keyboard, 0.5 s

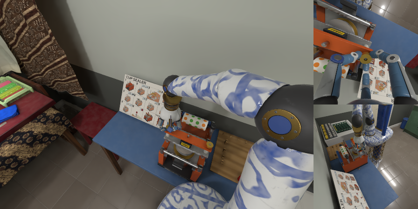R 58 550 376, 0 100 0, -81 0 58, 22, tips 0 -19 145, 17 9 145, -16 10 145. Base. Camera 1604, 0 72 69, 100 0 0

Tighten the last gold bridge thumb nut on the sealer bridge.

> e60 x15 index 1 -1 0 middle -1 -1 0
